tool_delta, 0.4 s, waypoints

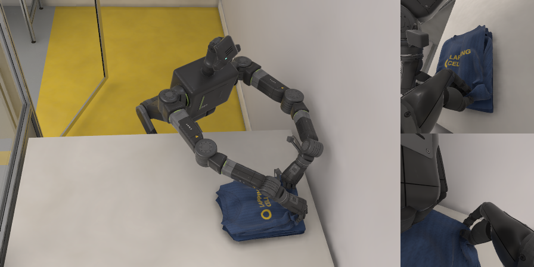R 540 1586 933, 26 96 -7, 93 -27 -23, 3, tips 18 34 125, 22 52 126, 9 53 127, -13 48 122, -28 49 110. L 510 1586 1091, 10 99 10, 74 -15 66, 2, tips 14 -34 125, 21 -52 126, 1 -50 126, -12 -48 121, -27 -49 109. Base. Camera 2465, 6 76 65, 100 -8 0

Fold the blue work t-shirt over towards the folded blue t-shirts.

R492492477496497500497t502536483i497477489m496486493r500501500l500500500 L507496479505503501498t506463482i498523489m503511494r501503499l500499500 B500500500
